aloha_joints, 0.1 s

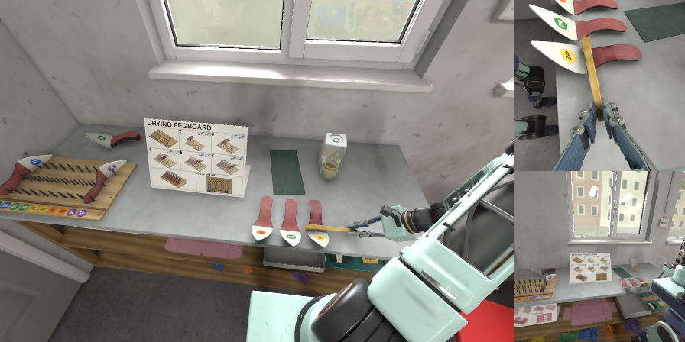R joints 48 53 -1 110 46 47 -4, 375 -176 36, 19 56 -81, 97 0 23, 13. Torso joints 404. Base. Head 6 49. Camera -2 143 758, 66 7 -75, 10 -99 0
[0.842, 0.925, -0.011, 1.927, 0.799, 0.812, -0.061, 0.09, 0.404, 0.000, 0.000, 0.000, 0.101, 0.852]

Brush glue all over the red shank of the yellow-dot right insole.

[0.855, 0.945, -0.031, 1.872, 0.773, 0.854, -0.050, 0.06, 0.404, 0.000, 0.000, 0.000, 0.098, 0.850]
